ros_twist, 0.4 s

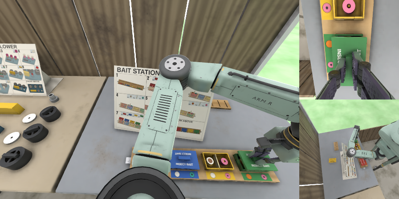R 309 -425 72, 0 0 -100, 98 -21 0, 11. Base. Camera 235 -14 523, 69 -12 -72, -17 -98 0

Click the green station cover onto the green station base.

twist: {linear: {x: 0.003, y: 0.015, z: -0.009}, angular: {x: 0.00, y: 0.00, z: 0.00}}
gripper: {position: 0.000}
cmd_vel: {linear: {x: 0.000, y: 0.000}, angular: {z: 0.000}}
